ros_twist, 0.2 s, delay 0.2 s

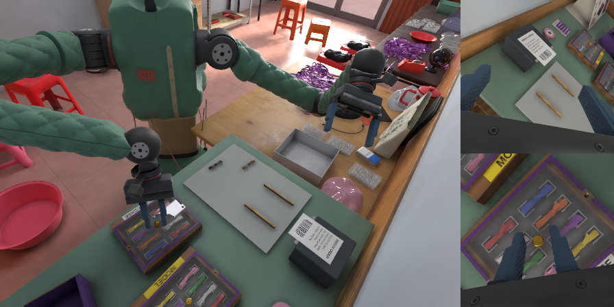R 709 6 53, 48 4 -87, 9 -100 0, 30. L 616 519 234, 75 -40 -53, -32 -92 24, 110. Camera 1037 120 655, -67 14 -73, 15 99 6

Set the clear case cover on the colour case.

right_twist: {linear: {x: -0.122, y: -0.013, z: 0.170}, angular: {x: 0.00, y: 0.00, z: 0.00}}
right_gripper: {position: 0.060}
left_twist: {linear: {x: -0.003, y: 0.000, z: 0.002}, angular: {x: 0.00, y: 0.00, z: 0.00}}
left_gripper: {position: 0.110}
